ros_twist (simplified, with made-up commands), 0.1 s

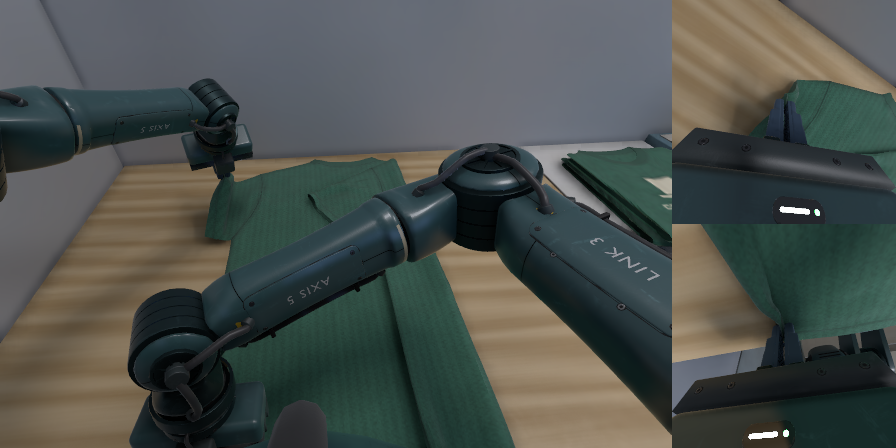R 206 106 16, -25 -1 -97, 3 -100 0, 4. L 710 173 85, 49 19 -85, 36 -93 0, 4. Base. Head -5 42. Camera 112 -7 462, 74 -7 -67, -9 -100 0

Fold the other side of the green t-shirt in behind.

right_twist: {linear: {x: 0.000, y: 0.000, z: 0.000}, angular: {x: 0.00, y: 0.00, z: 0.00}}
right_gripper: {position: 0.000}
left_twist: {linear: {x: 0.001, y: -0.087, z: 0.077}, angular: {x: 0.03, y: -0.06, z: -0.22}}
left_gripper: {position: 0.000}
cmd_vel: {linear: {x: 0.000, y: 0.000}, angular: {z: 0.00}}
head: {pan: 0.00, tilt: 0.00}
